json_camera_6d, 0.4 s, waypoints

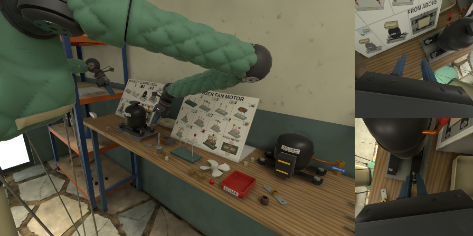R -130 16 1142, -46 77 45, 37 -29 88, 14. L -422 -156 1293, 48 81 34, 16 30 -94, 39. Base. Camera 459, 0 -95 -31
{"right": {"position": [-0.130, 0.016, 1.142], "rotation": [-0.807, -0.573, 0.146, 0.368, -0.294, 0.882], "gripper": 0.014}, "left": {"position": [-0.422, -0.156, 1.293], "rotation": [0.864, -0.504, -0.016, 0.160, 0.304, -0.939], "gripper": 0.039}, "base": [0.000, 0.000, 0.000]}

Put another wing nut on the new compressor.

{"right": {"position": [-0.136, 0.019, 1.144], "rotation": [-0.807, -0.572, 0.146, 0.368, -0.294, 0.882], "gripper": 0.000}, "left": {"position": [-0.422, -0.156, 1.292], "rotation": [0.864, -0.504, -0.016, 0.160, 0.304, -0.939], "gripper": 0.039}, "base": [0.000, 0.000, -0.001]}
